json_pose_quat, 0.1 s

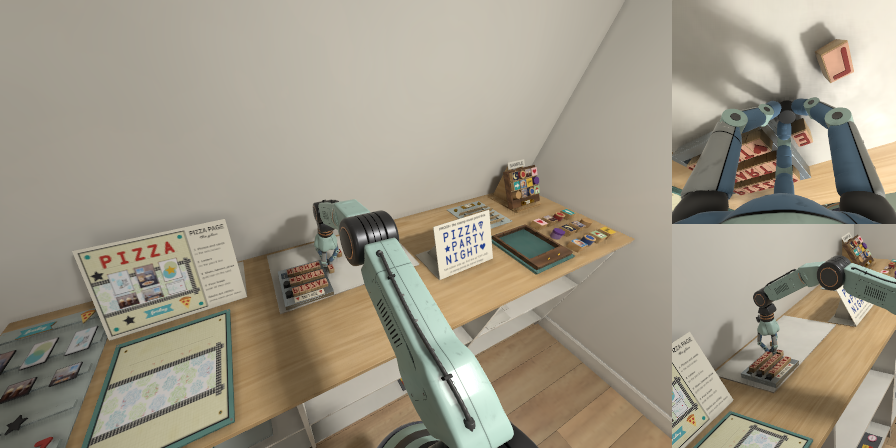R 667 -32 32, 0 0 -100, -86 -51 0, 17, tips 0 -13 147, 16 10 147, -16 10 147. Base. Camera 49 177 736, 73 -30 -62, -38 -93 0
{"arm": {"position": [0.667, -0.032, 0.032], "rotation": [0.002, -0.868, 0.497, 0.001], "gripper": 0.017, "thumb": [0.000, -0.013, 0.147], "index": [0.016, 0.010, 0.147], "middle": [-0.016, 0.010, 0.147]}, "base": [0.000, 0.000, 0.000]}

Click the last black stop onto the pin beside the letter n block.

{"arm": {"position": [0.667, -0.032, 0.031], "gripper": 0.002, "thumb": [0.000, -0.007, 0.145], "index": [0.010, 0.005, 0.145], "middle": [-0.010, 0.005, 0.144]}}
